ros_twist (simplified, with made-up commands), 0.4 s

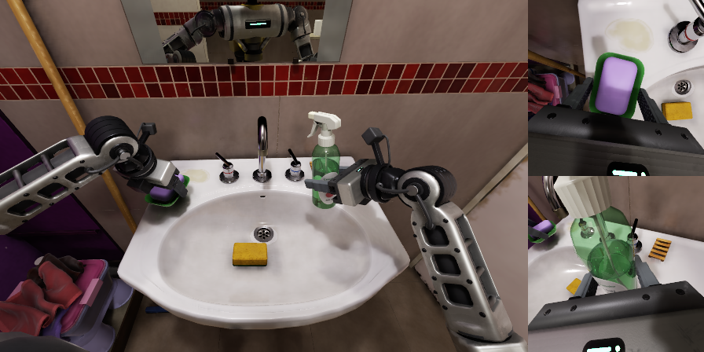R 509 7 943, 48 71 -51, 83 -55 1, 57. L 413 371 893, 37 9 -93, 6 -100 -8, 79. Base. Head 17 42. Camera 120 24 1277, 71 22 -67, 29 -96 0

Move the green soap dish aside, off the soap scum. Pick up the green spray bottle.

right_twist: {linear: {x: -0.119, y: 0.100, z: -0.008}, angular: {x: -0.21, y: 0.15, z: 0.14}}
right_gripper: {position: 0.049}
left_twist: {linear: {x: -0.084, y: -0.008, z: -0.052}, angular: {x: 0.01, y: -0.02, z: 0.56}}
left_gripper: {position: 0.073}
cmd_vel: {linear: {x: 0.000, y: 0.000}, angular: {z: 0.000}}
head: {pan: 0.00, tilt: 0.00}
